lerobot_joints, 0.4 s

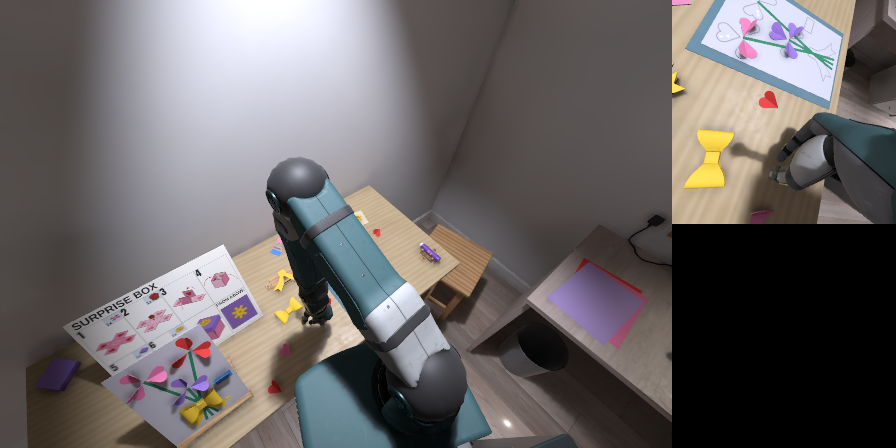R joints -23 56 130 -5 118, 347 149 64, 2 59 -81, -8 -80 -59, 3, tips 15 34 125, 16 60 125, 7 44 74. Torso joints 818. Base. Camera 13 152 962, 61 -17 -78, -28 -96 0
{"j1.pos": -23.4, "j2.pos": 56.3, "j3.pos": 130.1, "j4.pos": -4.5, "j5.pos": 117.6, "grip.pos": 3, "thumb_x.pos": 14.8, "thumb_y.pos": 33.9, "thumb_z.pos": 124.5, "index_x.pos": 15.6, "index_y.pos": 59.6, "index_z.pos": 125.2, "middle_x.pos": 6.5, "middle_y.pos": 43.8, "middle_z.pos": 74.3, "t1.pos": 817.9, "forward.pos": 0.0, "left.pos": 0.0, "turn_left.pos": 0.0}

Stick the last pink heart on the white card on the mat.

{"j1.pos": -36.1, "j2.pos": 56.7, "j3.pos": 132.1, "j4.pos": -8.7, "j5.pos": 101.9, "grip.pos": 4, "thumb_x.pos": 14.8, "thumb_y.pos": 33.3, "thumb_z.pos": 124.6, "index_x.pos": 15.5, "index_y.pos": 60.4, "index_z.pos": 125.6, "middle_x.pos": 6.5, "middle_y.pos": 43.7, "middle_z.pos": 74.3, "t1.pos": 817.9, "forward.pos": 0.0, "left.pos": 0.0, "turn_left.pos": 0.0}
